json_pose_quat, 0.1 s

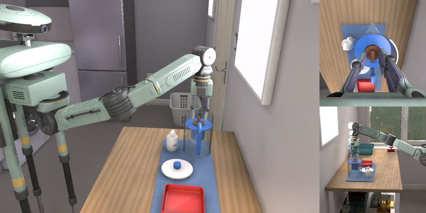R 797 188 183, 0 0 -100, 98 20 0, 34. Base. Camera 946 -754 615, -30 87 -39, 95 32 0
{"arm": {"position": [0.797, 0.188, 0.183], "rotation": [0.000, -0.631, -0.776, 0.001], "gripper": 0.034}, "base": [0.000, 0.000, 0.000]}

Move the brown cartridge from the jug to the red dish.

{"arm": {"position": [0.797, 0.187, 0.171], "rotation": [0.001, -0.631, -0.776, 0.001]}}
